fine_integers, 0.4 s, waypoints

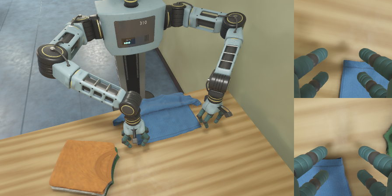R 562 -127 886, 22 -1 -97, -17 -99 -3, 39, tips 19 -28 131, 19 28 131, -19 28 131, -19 -29 131. L 566 229 885, 23 1 -97, 17 -98 3, 40, tips 19 28 131, 19 -28 131, -19 -29 131, -19 28 131. Base. Camera 839 -173 1567, -57 19 -80, 30 95 1
56250,-12692,88586,-31032,2711,-3527,3949,1858,-2781,13112,1857,2788,13093,-1857,2800,13069,-1857,-2850,13077,56637,22927,88474,30955,2756,3554,3972,1865,2829,13099,1857,-2763,13117,-1857,-2858,13083,-1857,2829,13084,0,0,0

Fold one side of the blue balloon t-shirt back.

57885,-11513,88556,-31140,55,-4029,3962,1858,-2776,13106,1857,2747,13109,-1857,2869,13059,-1857,-2840,13084,58474,21886,88691,31134,86,4139,3972,1866,2786,13089,1857,-2732,13137,-1857,-2852,13094,-1857,2864,13093,10,-1,0
